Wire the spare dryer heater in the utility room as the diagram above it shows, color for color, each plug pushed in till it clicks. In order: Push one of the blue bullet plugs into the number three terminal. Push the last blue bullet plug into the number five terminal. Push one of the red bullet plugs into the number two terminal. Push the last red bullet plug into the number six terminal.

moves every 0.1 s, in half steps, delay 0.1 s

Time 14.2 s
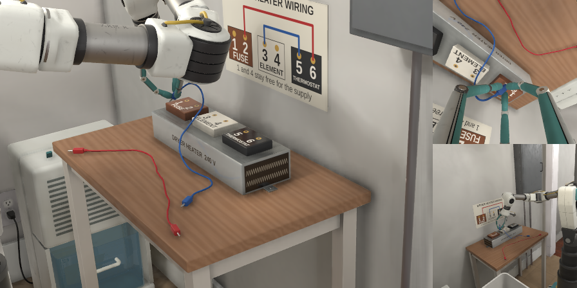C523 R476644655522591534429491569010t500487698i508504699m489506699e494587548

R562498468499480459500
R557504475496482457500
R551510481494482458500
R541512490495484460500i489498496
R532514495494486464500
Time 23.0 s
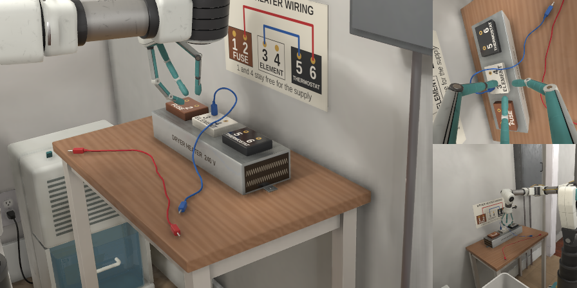C523 R481639637533594502407532518035t500476699i521512700m479512700e494571555

R487502441462484519500e502458499
R490510436464484521500e505466495
R495518433465484523500e507472488
R498526428465484524500e507484488
R504532426465484524500e508488483
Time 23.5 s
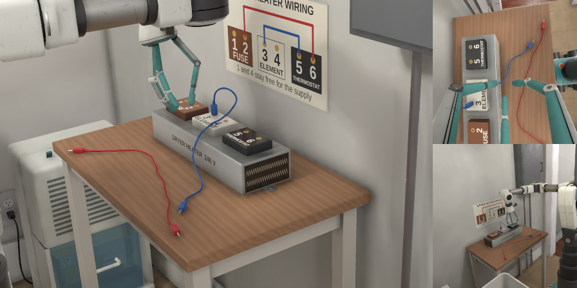C523 R478641623521596481402522500035t500476699i521512700m479512700e495564554

R505542424468484526500e510504478
R510550424468484528500e509514481
R512558424468486528500e508518483
R513564428469486530500e504528491
R512570432471486529500
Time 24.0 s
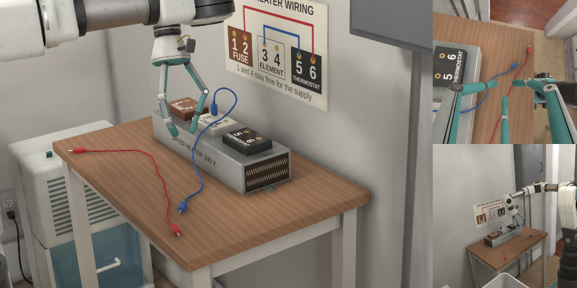C523 R479650605506591459401500485035t500476699i521512700m479512700e496565550

R510574441473486530500
R507576450475488528500
R503566466478490525500e487548518
R500554477485492519500e485530527
R499532490491494511500e488512518
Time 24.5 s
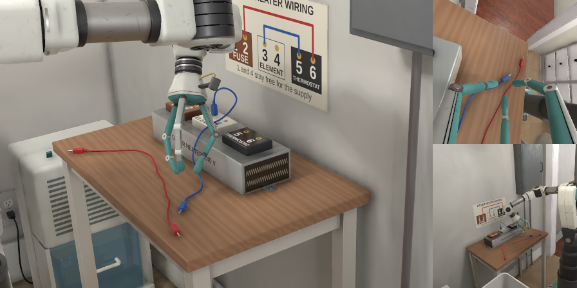C523 R481666591491581442406474478035t500476699i521512700m479512700e495575551

hold
hold
hold
hold
R496514485500504500500
R493530469499506498500
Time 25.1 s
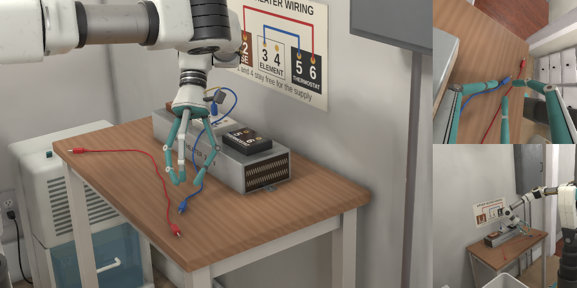C523 R481670590489578438408468477035t500476699i521512700m479512700e494577553

R490542457499506498500
R491540461
R491532469500502500500
R492522479500502500500
R495512489
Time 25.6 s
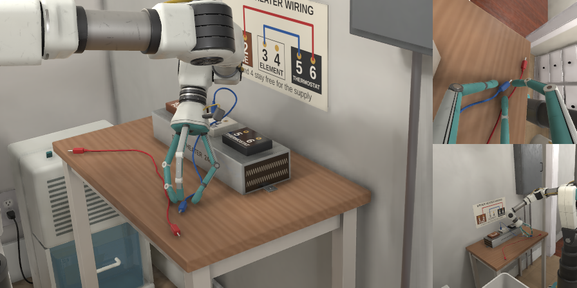C523 R479678582487578438407469480035t500476699i521512700m479512699e496581547

Rm499500500
Rt500498501
Rt500497501
Rm497500501
Rt500500501i497498500m500498501
Rt500503501i495497500m503497501
hold
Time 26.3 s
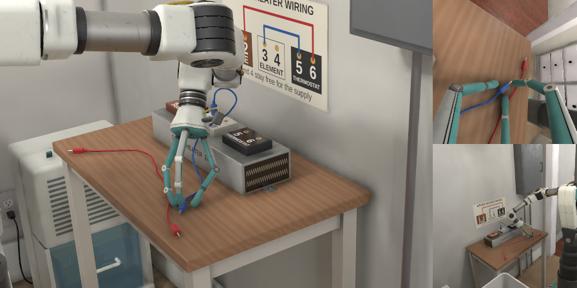C523 R479678581487578439407469481032t500478699i520511700m481512699e496581547

Rt500503501i495497500m504497500
Rt500503501i495497500m504496500
Rt500504501i495497500m504496500
Rt500504500i495497500m504497500
Rt500504500i495497500m504497500
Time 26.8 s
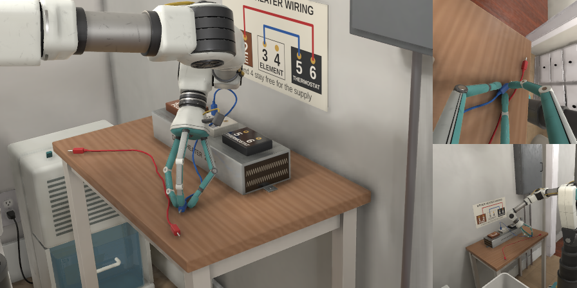C523 R479679581487578439407469481016t500485699i513507700m487508700e496581547

Rt500499500i495497500m500499500
Rt500501500i497499499m502498499
Rt500505498i492496497m508495497
Rt500507498i490495496m510494496
R498498501
R498488501
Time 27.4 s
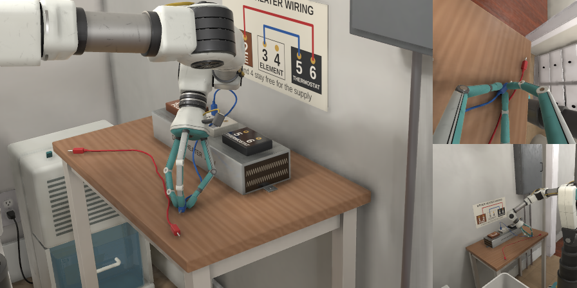C523 R479679581487578438407469481011t500488699i509505699m490507699e496581547

R498472501503500497500t500507498i489494496m510493496
R499456502509504489500t500508497m511492495
R500440506513506482500i495497498
R503432510520510474500i496498498m510491495
R506426515523510471500
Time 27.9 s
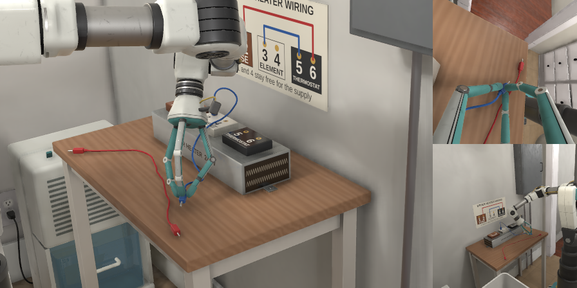C523 R480670582492583445404479482007t500488699i505503698m490507699e499574542

R512426520526512468500i496497498
R513428525527514470500
R517434530527514470500
R520440534527514471500m509489496
R523446537529514471500
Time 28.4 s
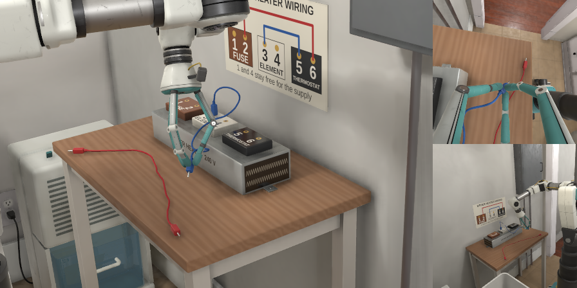C523 R485656589509592463401505490007t500488699i505503698m490507699e502560535

R526450540532516472500e503452474
R529454542532516474500i497498499m510490495
R531458543532516474500
R531466543533514476500
R534470545535514476500
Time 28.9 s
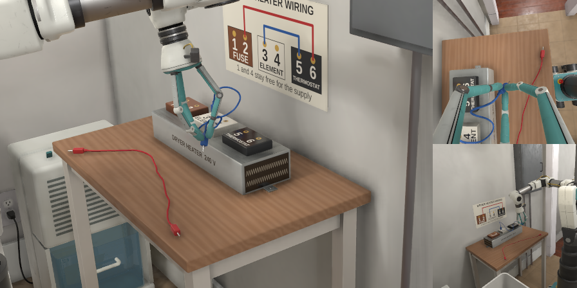C523 R493647599525596484404526506007t500488699i505503698m490506699e502551531

R534474545535514477500
R534478545538514479500t500509497i498499500m510489495
R534484545538514481500
R533490543538514481500
R532496539539514483500
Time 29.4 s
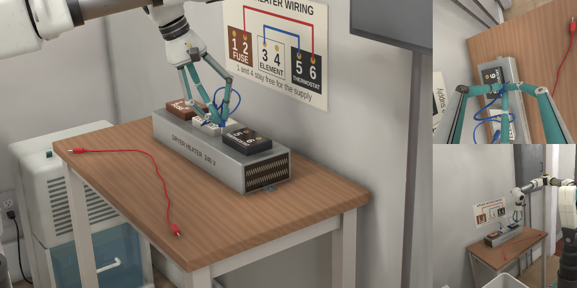C523 R502643610539592507410536525007t500488699i506503698m490506699e503549526

R531502537539514483500
R530506533539514485500e507518475
R527510530540512487500e507518473
R524512524538510489500
R520514519537510490500
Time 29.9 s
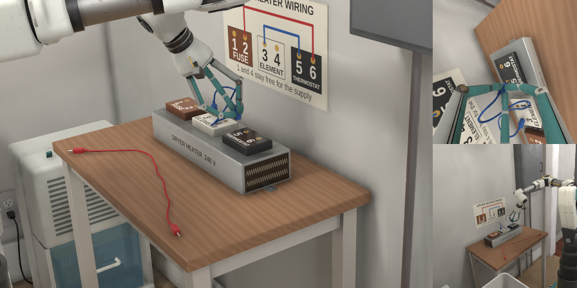C523 R509644618549583526417536543007t500488699i506503698m490506699e504552523

R514514513529508492500
R509512508523506493500
R505506505
hold
R498498501t500508498i492496497m511493496
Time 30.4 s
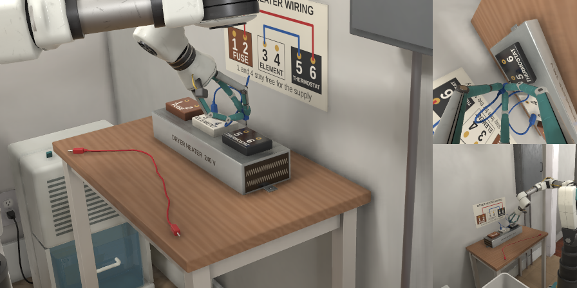C523 R513646621555574538421531553007t500488699i506503698m490506699e505558518

hold
hold
hold
R496504501501502504500
R497508503500502506500
R499512502500504506500
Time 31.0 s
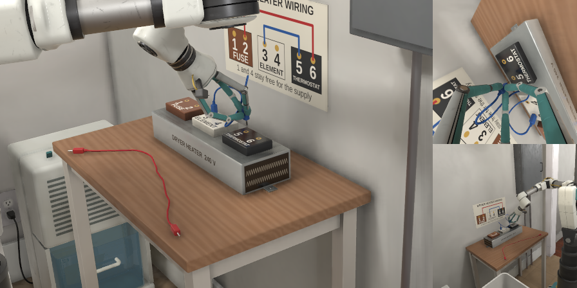C523 R512647621554575538421530553007t500488699i505503698m490507700e505558518

R496514501
R496514501501502502500
R496514501501500502500
R498512501
R498512501
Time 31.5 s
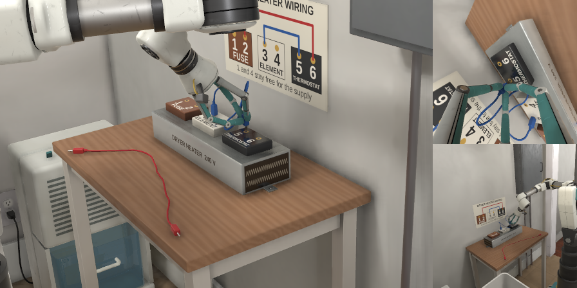C523 R512650622553576537421528555007t500488699i505503698m490507700e505560518

R498508501t500509497i492495496m512492495
R498506501
Rt500511496i490495496m514491494
Rt500512496i489494495m516490493
Ri488493495
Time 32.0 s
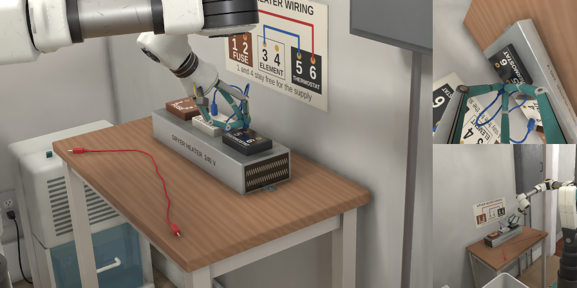C523 R512652622552576537421528554006t500488699i504502698m490507700e505561518

Rt500512496
Rt500515495i485491493m520487491
R501500502495500505500t500524490i474485486m531481484e500490500
R501500502493500510500t500529487i468482481m536478479
R503500503492500515500m536478479
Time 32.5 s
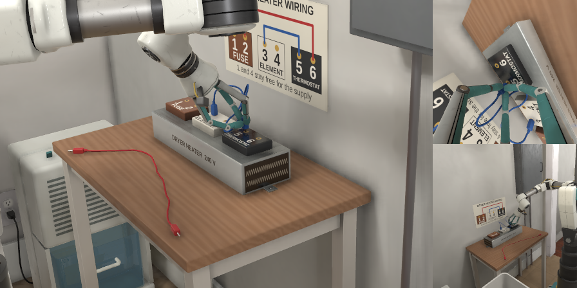C523 R512652621550579536420527554004t500490698i503502697m491507699e505560519

R503502503493500512500
R503504503494500508500m536477479
R501508502
R501514502
R500520500
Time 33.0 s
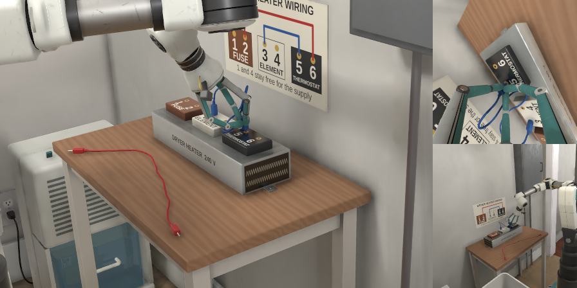C523 R512653622545583533419524553003t500490698i502501696m491507699e505560519

R502526499
R502528501
R501526502
hold
hold
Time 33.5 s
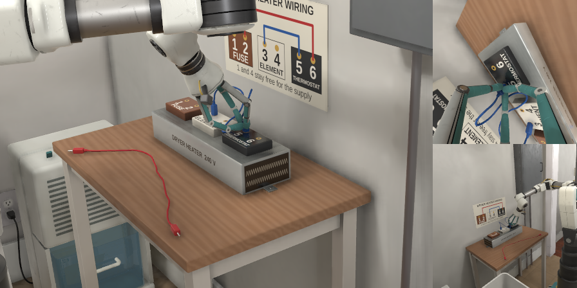C523 R512654622546582533419524553002t500490698i500500695m490506699e505561519

R501512502t500527489i474485486m535480481
R501504502t500524490i477487488m532481483
R501498502t500523491i479488489m530482484
R500494500t500521492i480488491m529483486
Rt500520493i481489491m527483487
R498496501m526484487
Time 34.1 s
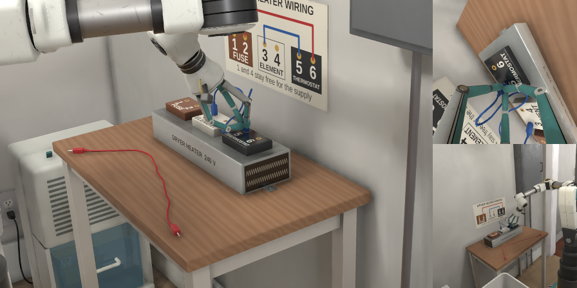C523 R512654622545583533419524553003t500490698i501501696m490507699e505561519

Rt500519493i481489491
Ri482489491m525484487
Rt500518493
Ri483489491m524484488
Rt500512496i490493495m518488492
R496498501500500500500t500501499i503501500m504496497
Rt500493501i513507503m495501500
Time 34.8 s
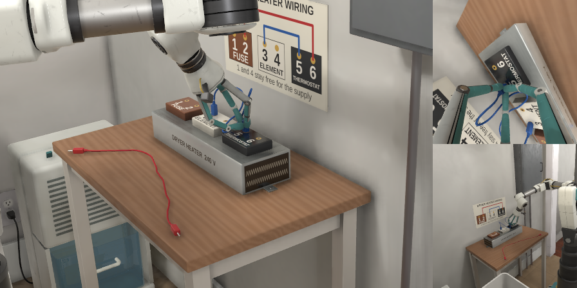C523 R512654622545583533419524553004t500489698i502502696m490507700e505561519

Rt500492501i515508503m494502500
Rt500493501i512507503m494502500
Rt500497501i504502501
Rt500500501m499500500
R498498501t500501500
Rt500497500i503502500m498502500
R495492497t500494499i505503500m495503500
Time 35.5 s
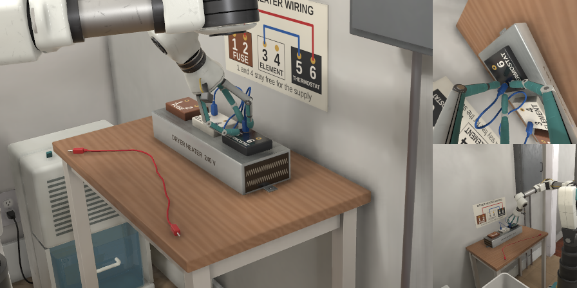C523 R512654622545583533418523553024t500481700i516509700m484509699e505561519

R491488496t500495500e500490494
R485478492i504502500e500484492
R483470490i501501500e501480487
R477462486
R475456484
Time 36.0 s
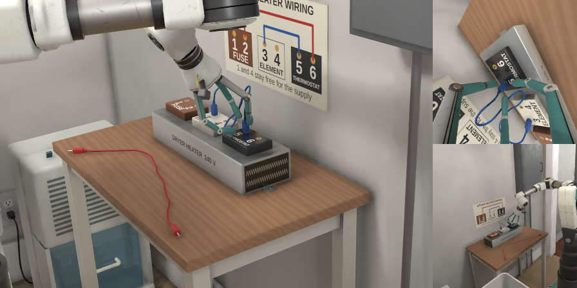C523 R510650620545583533418524553036t500476700i521512700m479512699e505557517

R475458484501502510500
R477462486500506521500
R473464485499508532500
R463464486498510538500
R447464488497512540500
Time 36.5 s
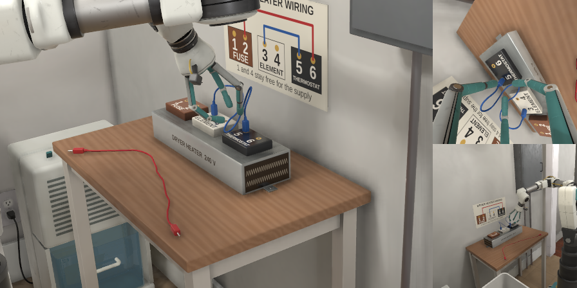C523 R504642616535588531418513556036t500476700i521512700m479512699e505555511

R436468493497512540500e499498490
R424476505495512541500
R413484515495512541500
R402492528493512541500
R396498538493512540500
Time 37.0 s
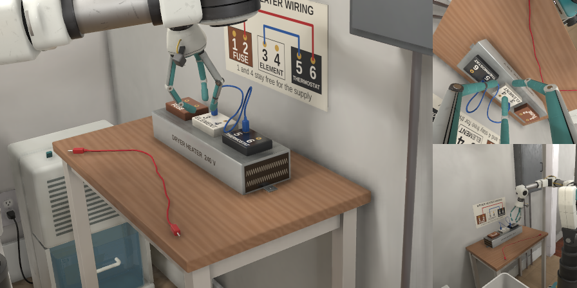C523 R487637616509596526423490563036t500476700i521512700m479512699e505556514

R393508549490512538500
R396514557491512536500
R397520563491512534500
R400524566490510532500e485538579
R403528569490510530500
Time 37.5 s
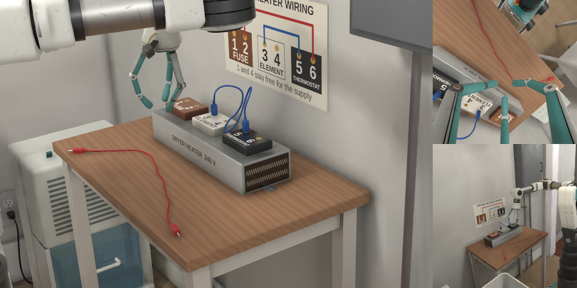C523 R463640627484597520435475571036t500476700i521512700m479512699e503563531

R406532571491510527500
R409536574491510527500
R411540573491508526500
R413546575489508526500
R415550574489508526500
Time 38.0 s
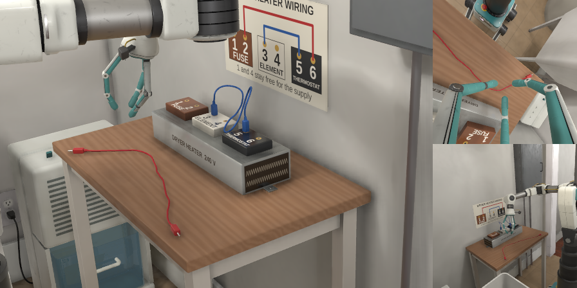C523 R444647641467593514445469577036t500476700i521512700m479512699e497571547

R419556573487510529500
R422562570487510529500
R429570564485510529500
R439572555485508527500
R455566538486508525500
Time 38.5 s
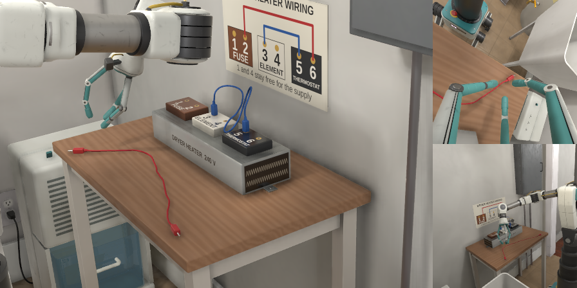C523 R424661658446584506459467585036t500476700i521512700m479512699e481590568

R469554521489506520500
R482534509493504512500
R490516503
hold
hold
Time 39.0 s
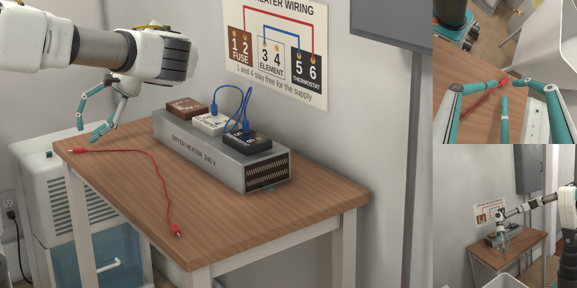C523 R418670661437577502465469588036t500476700i521512700m479512699e475598572

hold
hold
hold
R500498500
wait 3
R484516501
R469534501
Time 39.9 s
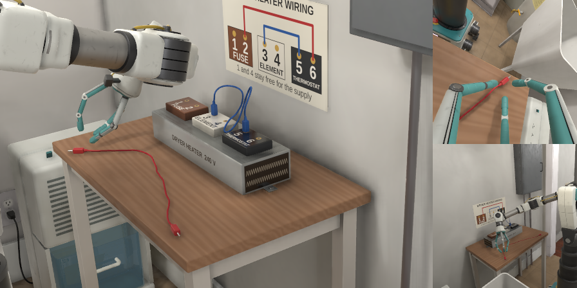C523 R419670661437578503465469588036t500476700i521512700m479512699e475598572

R458544499
R461540501500502500500
R469532501
R477526500
hold
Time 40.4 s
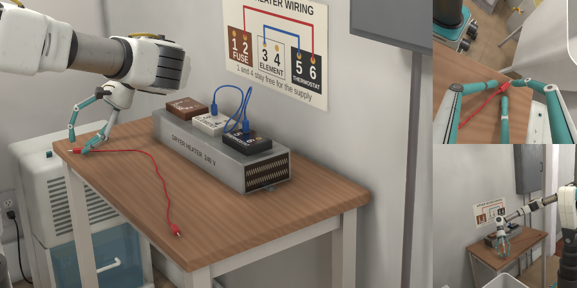C523 R412678661437577503466469589036t500476700i521512700m479512699e471603573

R492508500t500499500
hold
Rt500497501
hold
Rt500500501i498498500m501499501
Rt500503501i496497500m503498501
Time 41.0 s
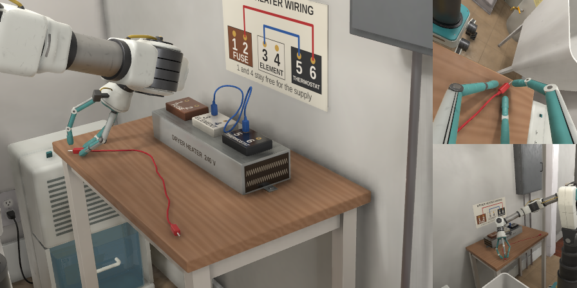C523 R411678662437578503466469589034t500477699i521512700m480512699e470603573

Ri496497500
Rt500503501i495498500m504497500
Rt500504501i495498500m504496500
Rt500504500i496498500m504496500
Rt500504500i496497500m504497500
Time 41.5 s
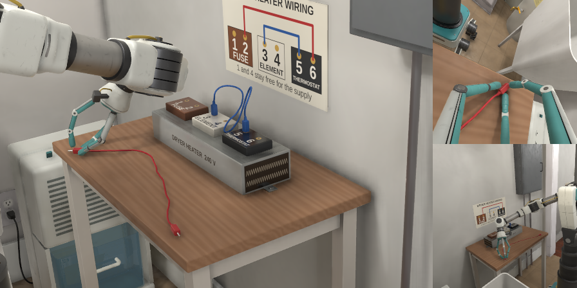C523 R411679662437577503466469589019t500485699i514509700m486509699e470603573

Rt500504500i496497500m504497500
Rt500499500i496497500m500499500
Ri496498500
Rt500498500i495498500
Rt500503499i495498498m505496498
Rt500508498i491495496m510494496
hold
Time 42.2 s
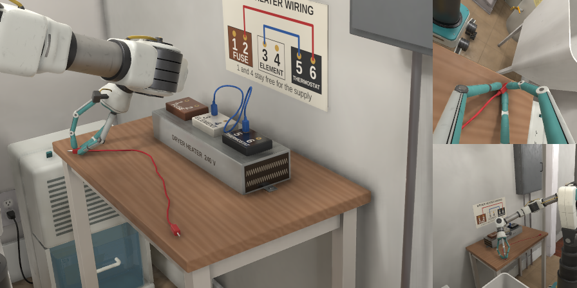C523 R411679662437577503466468589012t500487699i509505700m489507699e470603573

R498500499
R499488498501500498500i491495497m510493496
R502472499503498495500t500507498i490495497m511491496
R504452499507496488500t500509497m512490495
R510438499513494480500t500508498i496498499m510491496
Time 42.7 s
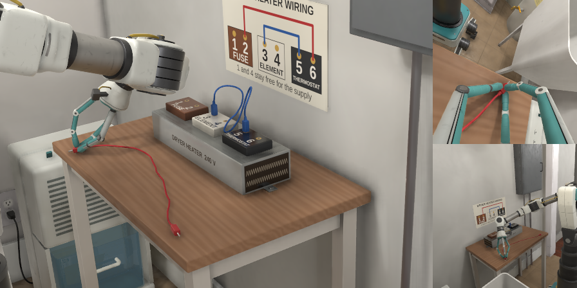C523 R411676662439579504464468588007t500488699i505502698m490507699e472600573

R520426498517492472500
R530422498520492467500
R543422498521490463500t500508497m510490495
R552426500520488461500
R563430501518488462500
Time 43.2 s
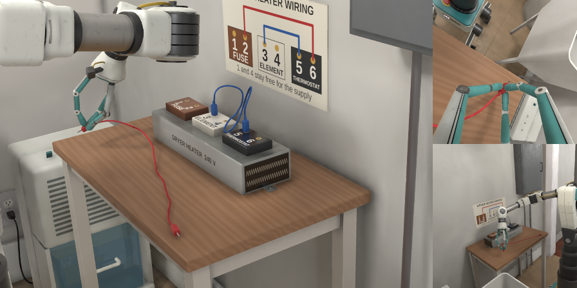C523 R420660662460590513450466580007t500488699i505503698m490507699e482582570

R569438501518488462500
R577444501516488460500
R581450500516486460500i497499499m510489495
R586456502513486459500
R588462502511488459500
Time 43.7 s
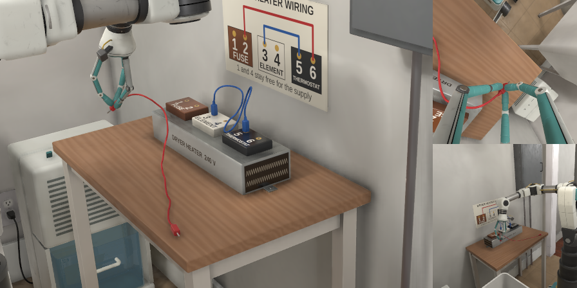C523 R440649663486596523434474570007t500488699i505503698m490507699e487564566

R588468504511488457500
R588474504509488458500
R587480506509488458500t500509497i498499500m510488495
R585486507506488457500
R581492508506488457500
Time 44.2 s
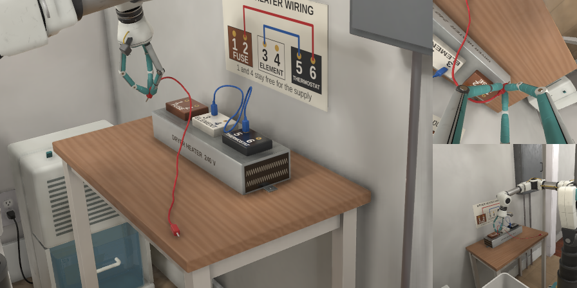C523 R462644664514594530422492562007t500488699i505503698m490506699e488552564

R576498510506488455500
R567504510504488455500
R559508510502490456500i499500499m511488494
R547514512501490458500
R537516512502492462500e472490533
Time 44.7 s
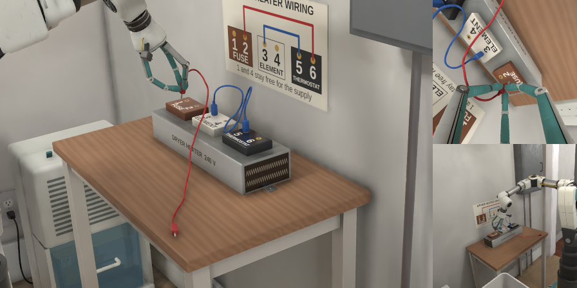C523 R479644667540585535418517555007t500488699i505503698m490506699e484547567

R526514509501494468500e472492533
R514512506499496475500
hold
R501502502
hold
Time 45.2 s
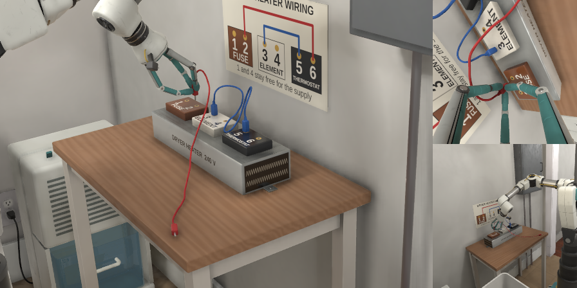C523 R483646668553577536420530552007t500488699i505503698m490506699e480546572

hold
hold
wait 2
R498504501498496499500
R498508501495492497500
R498512499493490498500
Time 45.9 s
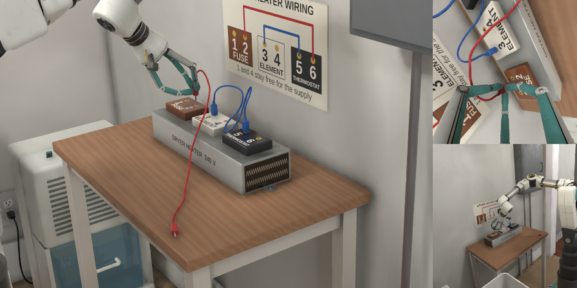C523 R484647668552577536419531550007t500488699i505503698m490506699e480546573

R498512499494492500500
R498512499
R498512501
R498512501
R496512501
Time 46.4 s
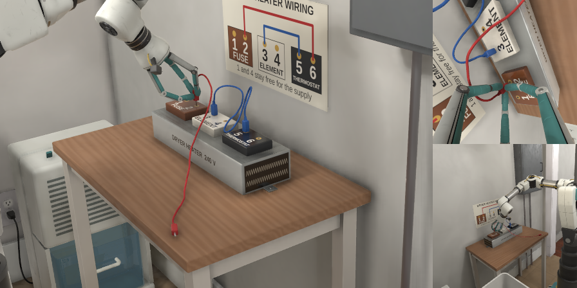C523 R484650668551578536418532547007t500488699i505503698m490506699e480547573

Rt499510496i498498500m512488494
R498504501i499499500m511489495
hold
Rt499511496i498498499m513487493
Rt499512496i496497499m514486493
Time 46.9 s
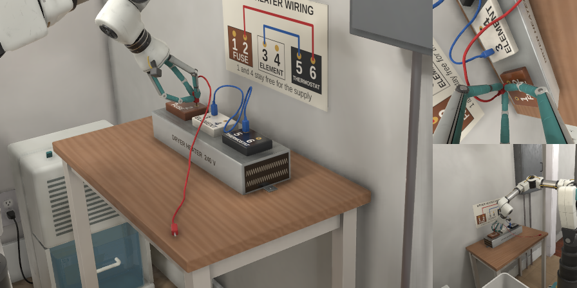C523 R483651668551578536418532547007t500488698i505503698m490506699e480549573

Rt499516494i491494496m519483490
R498500501497500503500t499524490i479487490m529476483
R500500500494500508500t499529487i474484486m535473478
R502500501493500510500t499529487
R502502501492500509500t499529487i476486487
